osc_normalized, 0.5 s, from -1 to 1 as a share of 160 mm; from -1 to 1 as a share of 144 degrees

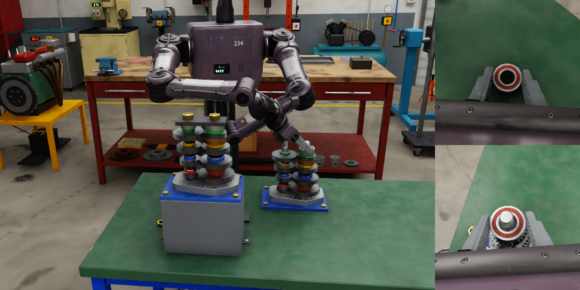R 514 174 203, 4 73 -68, 100 -6 0, 51. L 365 -233 18, 33 -65 -68, -89 -46 0, 40. Base. Camera 1747 -346 719, -92 16 -36, 18 98 -2

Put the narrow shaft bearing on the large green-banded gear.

[-0.003, -0.011, 0.014, 0.000, 0.000, 0.000, -0.16, 0.003, 0.005, 0.007, 0.000, 0.000, 0.000, 0.99, 0.000, 0.000, 0.000]
